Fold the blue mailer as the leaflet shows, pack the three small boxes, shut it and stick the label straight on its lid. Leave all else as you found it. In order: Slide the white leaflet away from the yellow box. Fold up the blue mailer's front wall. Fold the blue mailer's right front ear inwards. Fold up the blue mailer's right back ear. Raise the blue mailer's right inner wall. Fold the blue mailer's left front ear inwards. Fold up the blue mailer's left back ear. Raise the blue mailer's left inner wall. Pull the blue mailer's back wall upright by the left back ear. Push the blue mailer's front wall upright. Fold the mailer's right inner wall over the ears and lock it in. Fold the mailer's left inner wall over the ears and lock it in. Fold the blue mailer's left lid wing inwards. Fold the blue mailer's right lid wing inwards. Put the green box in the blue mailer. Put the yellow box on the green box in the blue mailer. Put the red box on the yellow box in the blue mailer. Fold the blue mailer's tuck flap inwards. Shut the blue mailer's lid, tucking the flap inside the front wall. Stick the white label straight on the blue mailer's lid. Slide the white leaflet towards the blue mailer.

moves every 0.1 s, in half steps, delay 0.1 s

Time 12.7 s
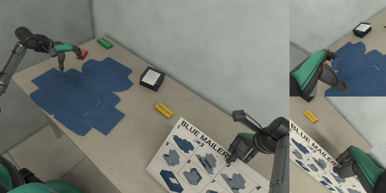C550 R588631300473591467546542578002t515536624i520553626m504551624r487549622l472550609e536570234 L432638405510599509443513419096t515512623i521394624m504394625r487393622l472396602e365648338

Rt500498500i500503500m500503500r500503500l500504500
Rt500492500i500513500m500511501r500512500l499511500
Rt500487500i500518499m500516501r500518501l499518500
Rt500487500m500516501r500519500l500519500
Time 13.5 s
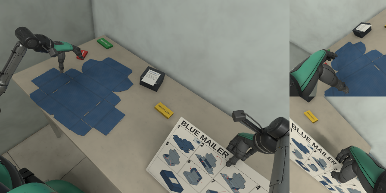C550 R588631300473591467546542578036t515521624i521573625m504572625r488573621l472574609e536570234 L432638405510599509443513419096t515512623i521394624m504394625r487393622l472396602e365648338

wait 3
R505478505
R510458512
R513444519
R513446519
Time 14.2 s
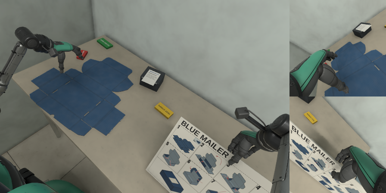C550 R589626301473591467546542578036t515521624i521573625m504572625r488573621l473575609e535568237 L432638405510599509443513419096t515512623i521394624m504394625r487393622l472396602e365648338

R513446517
R511450514
R508466510
hold
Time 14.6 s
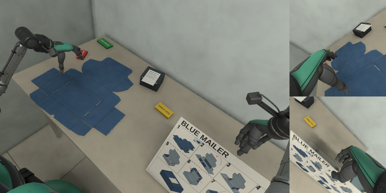C550 R592617304473591467546542578036t515521624i521573625m504572625r488573621l473575609e534566243 L432638405510599509443513419096t515512623i521394624m504394625r487393622l472396602e365648338

R500498500
hold
hold
R500494500 L500492500
R498478498502500500500e498488498 L498478500e493478503
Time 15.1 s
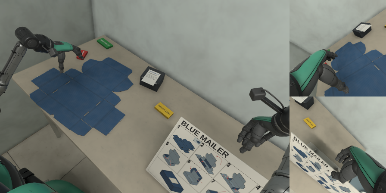C550 R592615305474591467546542578036t515521624i521573625m504572625r488573621l473575609e534565245 L432638405510599509443513419096t515512623i521394624m504394625r487393622l472396602e365648338

R498458498e498472498 L498458500e487456502
R498446498e496460499 L498444500e486440499
R498448498e497458507 L498448498e488440500
R500458500e497462507 L500458498e486446497
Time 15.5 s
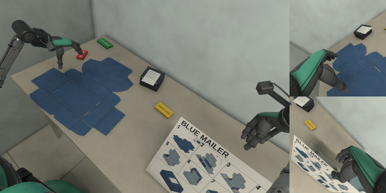C550 R592608305473591468546541579036t515521624i521573625m504572625r488573621l473575609e534561244 L432631405510599509443514419096t515512623i521394624m504394625r487393622l472396602e364641339

R502472502e499468506 L500474500e487454493
R501492504e499486504 L500492502e489474494
hold
hold
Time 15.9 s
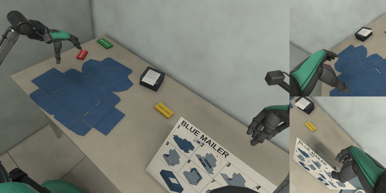C550 R592601305473591468546541579036t515521624i521573625m504572625r488573621l473575609e533554245 L432624405510599509443514419096t515512623i521394624m504394625r487393622l472396602e362632338

hold
hold
hold
L500498500 B500504499
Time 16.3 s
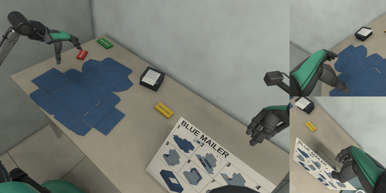C550 R592602305473591468546541578036t515521624i521573625m504572625r488573621l473575609e533555246 L432625405510599509443513419096t515512623i521394624m504394625r487393622l472396602e361632338

B502515497
R498498500 B504530494
R491494504498500500500 B506544491
B507555489
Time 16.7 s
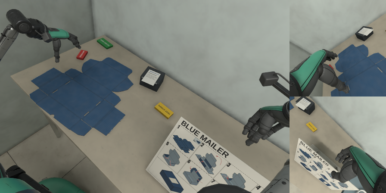C550 R586603307472591468547542578036t515521624i521573625m504572625r488573621l473575609e525555250 L427625410510599509442513420096t515512623i521394624m504394625r487393622l472396602e354632344

B509562488
R495496503 B509563487
B508560488
B507553489
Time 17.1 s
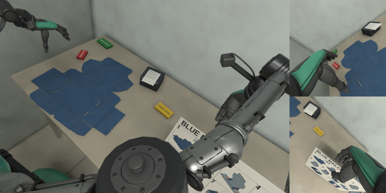C550 R567601316472591468550542576036t515521624i521573625m504572625r488573621l473575609e509555258 L412625424511599509440513421096t515512623i521394624m504394625r487393622l472396602e341632357

B506543491
B504529494
B502513497
hold
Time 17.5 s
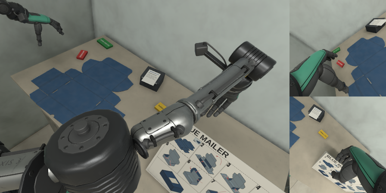C550 R555601322472591469551542575036t515521624i521573625m504572625r488573621l473575609e494555266 L402625433511599508438513423096t515512623i521394624m504394625r487393622l472396602e329632369

hold
hold
hold
hold
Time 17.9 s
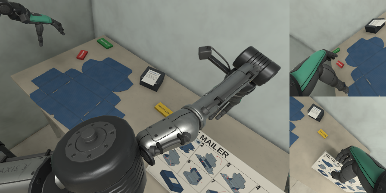C550 R558602320471591469551542575036t515521624i521573625m504572625r488573621l473575609e494555266 L404625432511599509438513423096t515512623i521394624m504394625r487393622l472396602e329632370

hold
hold
hold
hold
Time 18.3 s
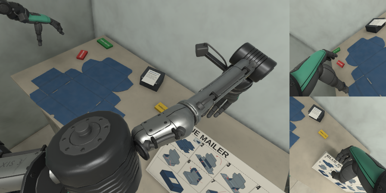C550 R557602321471591469551542575036t515521624i521573625m504572625r488573621l473575609e494555267 L403625433511599508438513423096t515512623i521394624m504394625r487393622l472396602e329632370

hold
hold
hold
Re495488505
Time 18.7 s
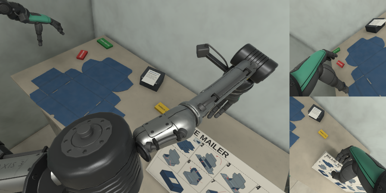C550 R557602321471591469551542575036t515521624i521573625m504572625r488573621l473575609e494555266 L403625433511599508438513423096t515512623i521394624m504394625r487393622l472396602e329632370

R496500497t500497500i500503500m500503500r500503500l500503500 L500502500
R474498487501500494500t500492500i500508500m500509500r500509500l500508500 L494522501500498502500
R450498476502498488500t500486500i500513500m500514500r500513500l500514500 L486544499499498506500
R431498466505496485500t500483500i500516500m500516500r500515500l500513499 L480558498499496506500
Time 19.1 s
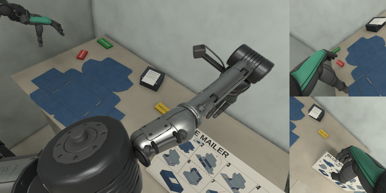C550 R554602320473591469552541575048t515516624i521578625m504579625r488579622l472581610e493553263 L403628433510599508438512422096t515512623i521394624m504394625r487393622l472396602e328633370

R416498459505496483500t500482500i500516500m500517500r500517500l501511497 L478568498498496508500
R399502454506496481500t500485500i500515500m500517500r500514500l500512495 L475582501498494510500
R392508459504494478500t500486499i500511500m500514500r500512500 L473592501496494511500
R392512469504494480500i500506499r500507500l499508496e493686442 L471594503496494509500
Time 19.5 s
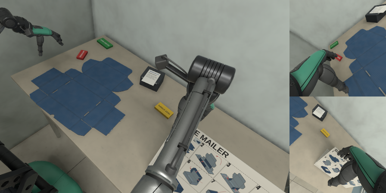C550 R537602312486595473555530578092t515494624i521600626m504601626r488599622l472598606e491560236 L398643433504600507440508420096t515512623i521394624m504394625r487393622l472396602e324636365

R400520481503494482500i500504499r500506500l500505497 L473594503498494510500
R411528487505496485500 L473594503498494510500
R418540500504498489500 L471594501498494512500
R426548514504498491500 L471590501498494510500
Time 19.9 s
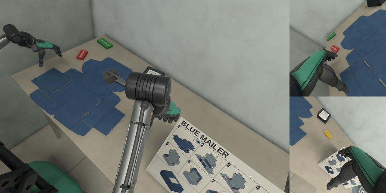C550 R518607309501597478555518581096t515488623i521604625m504606626r488607622l473603603e488594229 L392662433496600505443502418096t515512623i521394624m504394625r487393622l472396602e319639359

R435560530503500494500t501500500 L480564500498496508500
R442570546503500496500 L492528500
R450578558504500499500
R455582565504498499500t501499500e510492510
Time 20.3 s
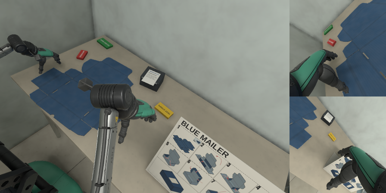C550 R504621318505598481556513582096t516488623i521605624m504606626r488607622l473603603e485602229 L389673433492600503445498416096t515512623i521394624m504394625r487393622l472396602e317641356

R454584567506500499500e514490521
R454584567507500497500t499500500e514504533
R454582567509500498500e505536548
R456584569508500500500
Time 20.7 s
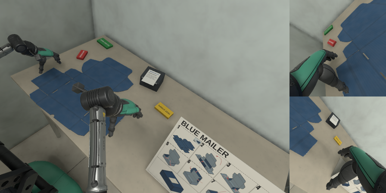C550 R496636329506598484556510582096t516488623i521605624m504606626r488607622l473603603e487601232 L389672433492600504445498416096t515512623i521394624m504394625r487393622l472396602e317641356

R454584570506500499500
R454584568506500499500
R452584568506500499500
R454584567506500499500
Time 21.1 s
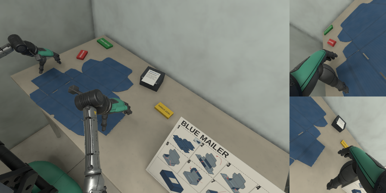C550 R487652344507599488556506583096t515488623i521605624m504606626r488607622l473603603e485616244 L389672433492600503445498416096t515512623i521394624m504394625r487393622l472396602e317641356

R458578567507500497500
R466570569507500497500
R478556573
R487540575504500501500
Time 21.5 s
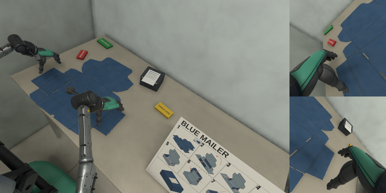C550 R478668360508599492556502583096t515488623i521605624m504606626r488607622l473603603e476630259 L389672433492600503445498416096t515512623i521394624m504394625r487393622l472396602e317641356

R499526579504498503500
R505518578
R506510554
R504504523
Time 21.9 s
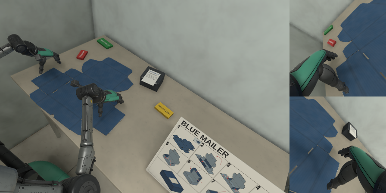C550 R478672373507600493555502584096t515488623i521605624m504606626r488607622l473603603e473633270 L389672433492600503445498416096t515512623i521394624m504394625r487393622l472396602e317641356

hold
hold
hold
hold
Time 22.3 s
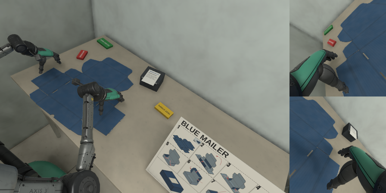C550 R478672375507600494555502584096t515488623i521605624m504606626r488607622l473603603e472633272 L389672433492600503445498416096t515512623i521394624m504394625r487393622l472396602e317641356

hold
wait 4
R502524502 L502524502
R501546504 L503546505
R501558504 L503558505
